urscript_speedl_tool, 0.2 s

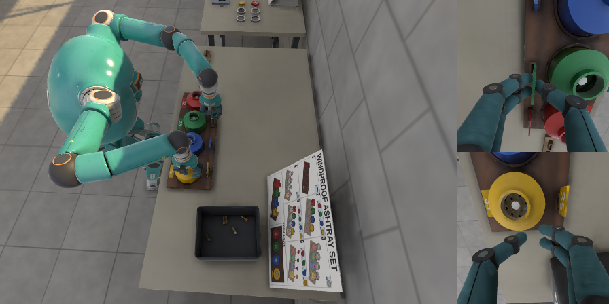R -161 880 383, 1 100 0, 100 -1 -6, 18, tips 0 -18 146, 12 17 147, -12 17 147. L -85 903 675, 0 100 0, -100 0 5, 0, tips 0 9 145, 12 -6 147, -12 -7 146. Base. Camera 992, -1 88 47, 100 1 0

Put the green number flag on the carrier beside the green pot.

speedl(in_tool([0.000, 0.000, 0.000, 0.00, 0.00, 0.00]), a=5) # right
rq_move(219) # right
set_thumb([0.000, 0.000, 0.000]) # right
set_index([0.000, 0.000, 0.000]) # right
set_middle([0.000, 0.000, 0.000]) # right
speedl(in_tool([0.001, 0.001, 0.002, 0.00, 0.00, 0.00]), a=5) # left
rq_move(255) # left
set_thumb([0.000, 0.000, 0.000]) # left
set_index([0.000, 0.000, 0.000]) # left
set_middle([0.000, 0.000, 0.000]) # left
set_base([0.000, 0.000, 0.00])
